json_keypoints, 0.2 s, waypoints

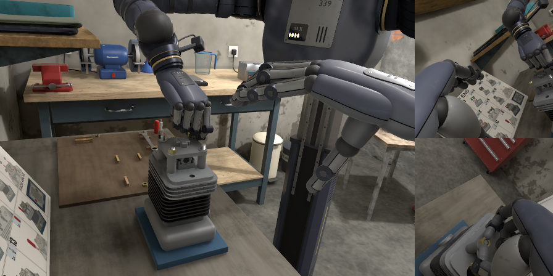R 469 -54 1055, -1 -1 -100, 10 100 -1, 0, tips 19 36 105, 18 60 107, 6 44 65, -10 40 59, -21 40 53. L 593 197 1166, 3 -65 -76, -4 76 -65, 96, tips 15 12 123, 21 -106 124, 4 -107 125, -13 -107 121, -28 -103 103. Base. Camera 896 335 1286, -73 -58 -36, -65 76 7
{"right": {"points": [469.5, -52.1, 1175.3, 467.6, -63.9, 1055.5, 469.6, -43.6, 1055.2], "thumb": [18.6, 36.3, 104.9], "index": [18.3, 59.6, 107.0], "middle": [6.4, 43.8, 65.4], "ring": [-9.7, 39.9, 58.6], "little": [-21.2, 39.5, 53.0]}, "left": {"points": [589.2, 274.1, 1257.7, 591.0, 240.7, 1128.7, 595.0, 152.3, 1203.8], "thumb": [15.3, 12.4, 122.9], "index": [21.3, -105.8, 124.2], "middle": [4.4, -106.6, 125.0], "ring": [-12.6, -106.9, 121.5], "little": [-27.9, -103.0, 103.0]}, "base": [0.0, 0.0, 0.000]}

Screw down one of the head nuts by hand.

{"right": {"points": [471.7, -54.6, 1175.6, 464.7, -63.1, 1055.7, 476.2, -46.8, 1055.5], "thumb": [18.6, 39.0, 103.9], "index": [19.3, 55.4, 105.1], "middle": [6.4, 44.8, 63.4], "ring": [-9.8, 40.8, 57.2], "little": [-21.3, 40.8, 51.4]}, "left": {"points": [589.8, 273.5, 1256.9, 591.6, 240.3, 1127.8, 595.7, 151.8, 1202.7], "thumb": [15.8, 11.6, 123.5], "index": [21.3, -106.0, 124.3], "middle": [3.9, -106.0, 125.4], "little": [-28.1, -104.2, 101.7]}}
